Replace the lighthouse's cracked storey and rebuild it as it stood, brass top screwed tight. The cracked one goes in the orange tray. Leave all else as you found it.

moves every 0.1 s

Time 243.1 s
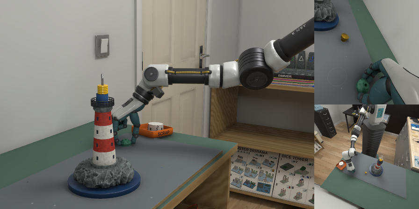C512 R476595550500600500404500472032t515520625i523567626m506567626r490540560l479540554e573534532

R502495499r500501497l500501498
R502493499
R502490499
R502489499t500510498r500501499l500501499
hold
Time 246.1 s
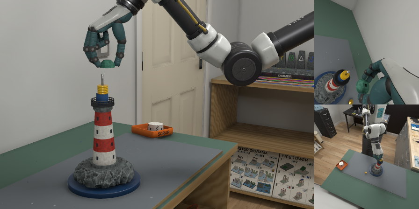C512 R469524488499600501404500472032t514520624i524567626m506566626r490543556l478542551e554526498

R498496458
R498498471
R499500481
R501499492
R502499497
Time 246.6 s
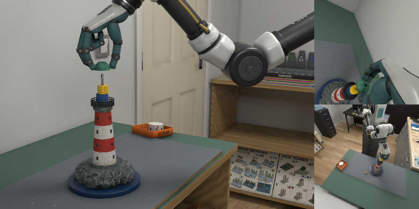C512 R468524477499600501404500472032t514520624i524567626m506566626r490543556l478542551e553525485

hold
R501498499
hold
R501499499
R501501499
R501502500
R501502500
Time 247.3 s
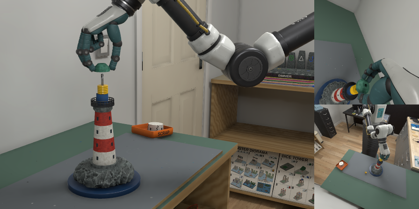C512 R468525477499600501404500472032t514520624i524567626m506566626r490543556l478542551e553525485

R502502500
R502504499
R502504499
R501505499
hold
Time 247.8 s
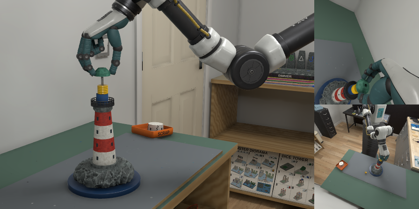C512 R468528477499600501404500472032t514520624i524567626m506566626r490543556l478542551e554527486

hold
R502498499
hold
R502499499
R502504499
R502510499
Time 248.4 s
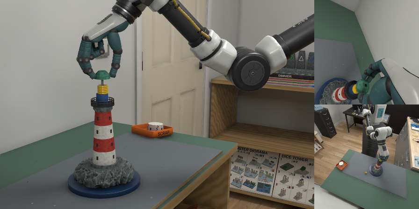C512 R468530477499600501404500472032t514520624i524567626m506566626r490543556l478542551e555528486

R502511499
R502508499
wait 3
R501499499t500507499i499497499m500496498
Rt500502500i500499500m500499500
Rt500499500i500501500m500501500
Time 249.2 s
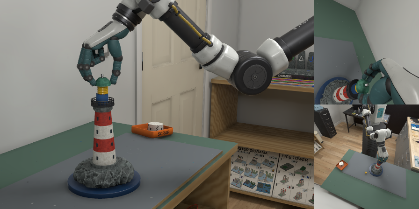C512 R468533477499600501404500472033t514519625i524567626m506567626r490543556l478542551e556530486

Rt500497500i500504500m500503500
Rt500495500i500505500m500505500
Rt501491500i500512500m500514500r500498503l501498502
Rt501496500m500511500r501497504l500499503
Rt501500500i500507500m500507500r500498506l501498506
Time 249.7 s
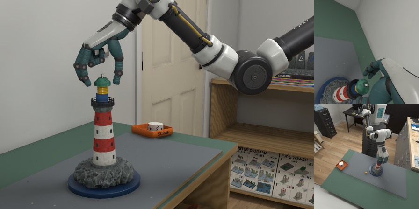C512 R468534477499600501404500472052t515512625i524579626m506579626r490540559l478540554e556530486

Ri500502500
Rr500500503l500500503
Rr500500502l500500502
Rr500500502l500500502
R502497500r500500502
R502490499r500500502
R501482499
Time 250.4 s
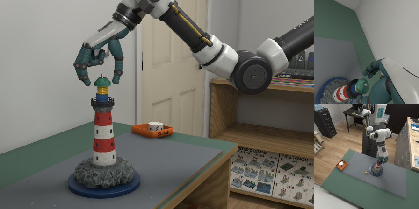C512 R468533477499600501404500472051t515514625i524580626m506580626r490540565l478540559e556529486

R501475500
R501473503500499500500
R499480514500498500500
R496492527500497500500
R493510540500496500500
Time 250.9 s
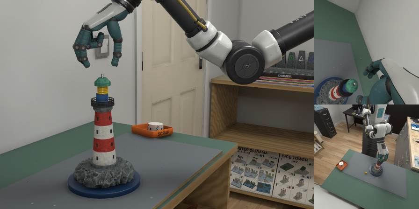C512 R467523483499600501405500470051t515514625i524580626m506580626r490540566l478540559e552524490

R492525546500494500500
R493539544499493500500
R495545536499494500500
R496551529500494500500
R497553522500494501500
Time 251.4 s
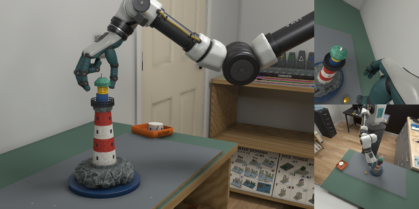C512 R463544504500600500409500459051t515514625i524580626m506580626r490540566l478540559e557527509

R498556517500494500500
R499557514500494500500
R500556510500494500500
R500551507500494501500
R501537503500496501500
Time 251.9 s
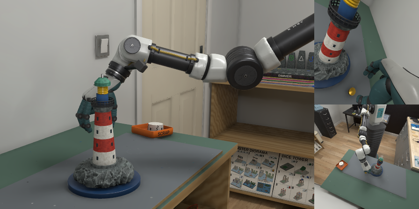C512 R461574511500600500414500450051t515514625i524580626m506580626r490540566l478540559e559530512

R501523502500498501500
R501508500500499501500
R502501499
hold
hold
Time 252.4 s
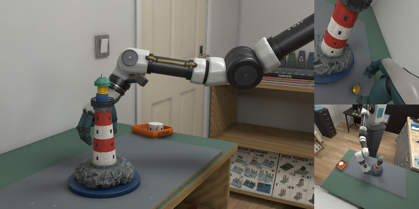C512 R461580511500600500415500448051t515514625i524580626m506580626r490540566l478540559e559530511

R501504500t500505500i500495500m500495500
R502511500t500504499i500498499m500498499
R502519500500500499500t500504500i500495500m500496500
R502523500t500503500i500498500m500498500
R502520499t500506499i500496499m500496499r500500498l501500498
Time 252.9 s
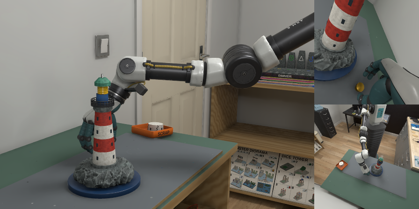C512 R461588512501600499415500448042t515518624i524575626m506576625r490540566l478540559e558529509

R502514499t500501500i500499500m500499500r500500501l501499500
R502506499r500500501
hold
hold
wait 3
Rt500505500i500495500m500495500
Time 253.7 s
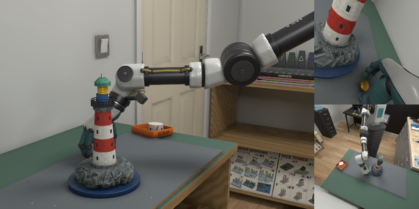C512 R461593512501600500415500448039t515520624i524574626m506575625r490540566l479539559e556527508

R503497500501500501500
Ri500494500m500495500
Rt500504500i500494500m500495500
Rt500504500i500494500m500495500
Rt500504500i500494500m500495500
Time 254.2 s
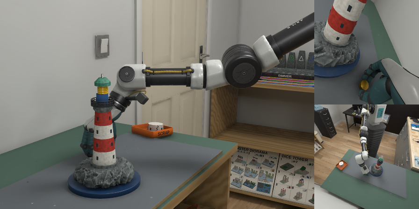C512 R462593512500600500415500448023t515527624i524565626m506566625r490540566l479539559e557529508

Rt500504500i500494500m500495500
Rt499500500i500494500m500495500
Ri500499500m500495500
Rt500502499i500498499m500499499
Rt501511497i499495498m500497498r500500499
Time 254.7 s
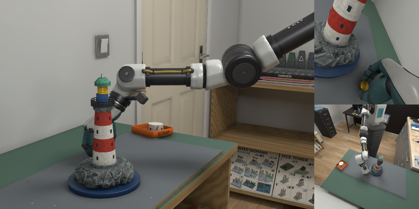C512 R461593512500600500415500448020t515526625i524562626m506562625r490540566l479539559e557529508

Rt502518495i498491497m500495497r500500497l500500498
R502496499i498491497m500494497l501500497
R502489499m500493497r500500497
R502479499500498500500i499490497r500500497l501501497
R502462497500493500500m500494498r500500497
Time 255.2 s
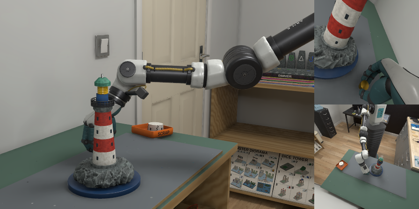C512 R462587512500600500416500446017t515529624i524561626m506561625r490540562l480539556e558530509

R503446495500487500500r500500497l500500498
R503437493500483500500t502517495m500493497r500500497l500500498
R503433492500480500500t503519495i497490497m499492497l500500498
R503431488500479500500t503521493i497489496m499491496r500501497l500501498
R504432485499479499500t503522493i497488496
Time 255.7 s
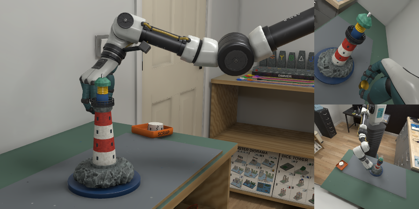C512 R462556508499600501438500422017t515529624i524561626m506561625r490540558l479540552e554521512

R505433480499478499500t503521493l500501499
R507436475500478499500r500501499l500501499
R509440467500478500500
R510446460500479500500
R511459453500479500500r499501499l500501499
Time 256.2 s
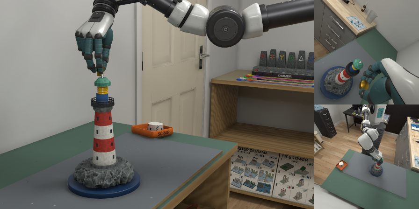C512 R465526492499600501472500404017t515529624i524561626m506561625r490541557l478541551e545503504

R512472450500481499500t502518495i498489496m500492497
R511488459500486499500t502515496i498490497m500494498r499501499
R508498473500491500500r500502499
R505502489t502516495m500493497
R503499496499498500500t502515496m500494497r500501500
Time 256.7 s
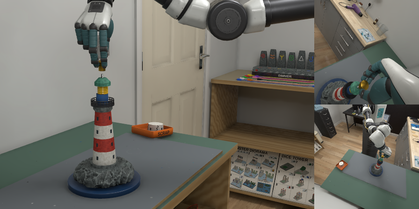C512 R469523477499600501490500400017t515529624i524561626m506561625r490543555l478542550e543498494

hold
hold
R502498499
hold
R501498499500500499500
R501498498500498497500
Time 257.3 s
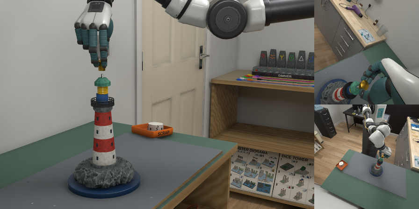C512 R468522477500600500491500400017t515529624i524561626m506561625r490543556l478542550e542497493

R502500498500497497500
R503501498t503517495
R503503498t503516496
R503504499
R503504499
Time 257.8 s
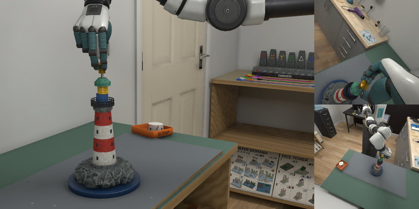C512 R468524477503600500494500400017t515529624i524561626m506561625r490543556l478542550e542493493

R503503499
R502501499
hold
hold
hold
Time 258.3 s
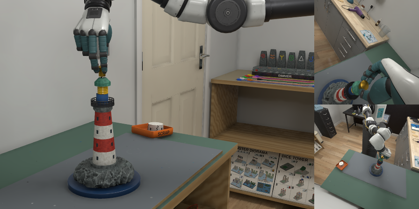C512 R468526477503600500493500400017t516529625i524561626m506561625r490543556l478542550e542494493

hold
R502498499500508501500
R503499499501515502500
R503499499501520502500t502518494i498489496
R503499499501529501500t502520494i498488496m500493498
